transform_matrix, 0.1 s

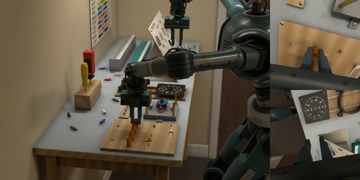R 351 -239 215, -1 -1 -100, 100 1 -1, 24. L 462 216 28, 0 0 -100, -100 -2 0, 16. Base. Camera 181 1768 809, 17 -91 -38, -98 -18 -1
right matrix: -0.011 1.000 -0.010 0.351 1.000 0.011 -0.008 -0.239 -0.007 -0.010 -1.000 0.215; gripper: 0.024
left matrix: 0.017 -1.000 0.000 0.462 -1.000 -0.017 -0.001 0.216 0.001 0.000 -1.000 0.028; gripper: 0.016
base: 0.000 0.000 0.000

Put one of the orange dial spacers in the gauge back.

right matrix: -0.011 1.000 -0.010 0.351 1.000 0.011 -0.007 -0.239 -0.007 -0.010 -1.000 0.215
left matrix: 0.018 -1.000 0.000 0.462 -1.000 -0.018 -0.002 0.216 0.002 0.000 -1.000 0.034; gripper: 0.008
